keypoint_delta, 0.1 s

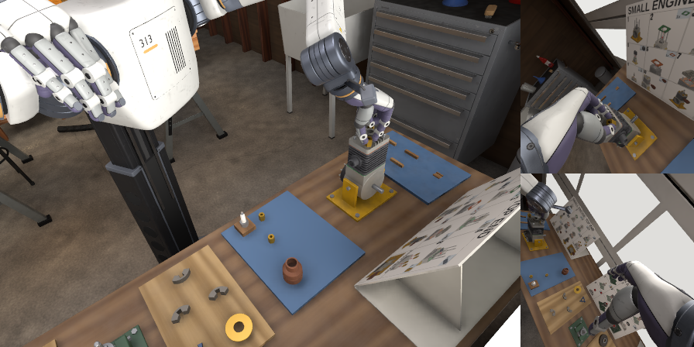R -240 174 362, 0 100 0, 91 0 -41, 96, tips 15 -12 123, 21 106 124, 4 106 125, -13 107 122, -28 104 102. L 192 449 591, 0 100 0, -93 0 -37, 2, tips 15 -34 124, 16 -59 125, 7 -44 71, -10 -41 63, -21 -39 57. Base. Camera 668, -7 67 74, 99 10 0

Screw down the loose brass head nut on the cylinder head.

R500500501500499499500499499 L500500501504500510498500489t501494499i501507498m500500497r500500497l500499498 B500500500
